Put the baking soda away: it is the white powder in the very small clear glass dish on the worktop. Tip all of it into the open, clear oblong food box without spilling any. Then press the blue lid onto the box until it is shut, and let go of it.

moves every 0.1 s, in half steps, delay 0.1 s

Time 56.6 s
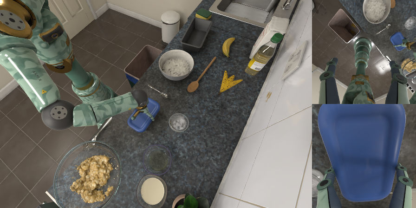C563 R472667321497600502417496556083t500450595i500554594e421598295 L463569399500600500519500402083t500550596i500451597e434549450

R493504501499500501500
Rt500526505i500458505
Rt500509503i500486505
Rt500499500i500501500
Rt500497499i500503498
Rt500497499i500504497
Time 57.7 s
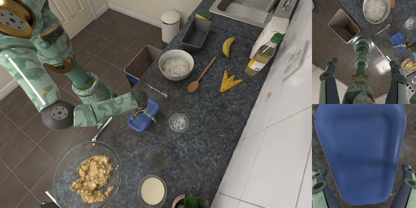C563 R471668321497600502417496556083t500436587i500563588e421598295 L463569399500600500519500402083t500550596i500451597e434549450

R496456501i500499501
R483432505
R467418511
R447416516
R433424521
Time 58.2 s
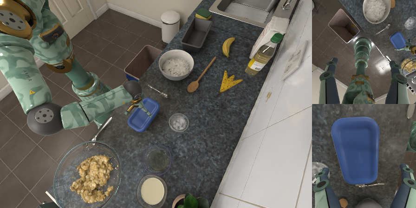C563 R467653322497600502417496556083t500438589i500561589e418591290 L463569399500600500519500402083t500550596i500451597e434549450

R434436520
R447450516
R470472509
R487490504
hold
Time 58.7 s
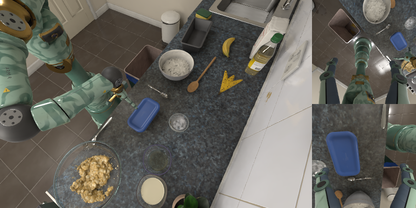C563 R454641326497600502417496556083t500438589i500561589e412580283 L463569399500600500519500402083t500550596i500451597e434549450

hold
hold
hold
hold
hold
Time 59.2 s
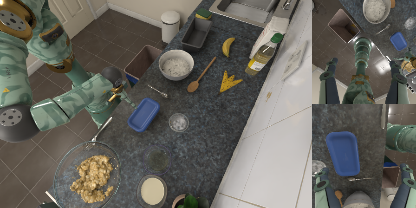C563 R454641326497600502417496556083t500438589i500561589e412580283 L463569399500600500519500402083t500550596i500451597e434549450

hold
hold
hold
hold
hold
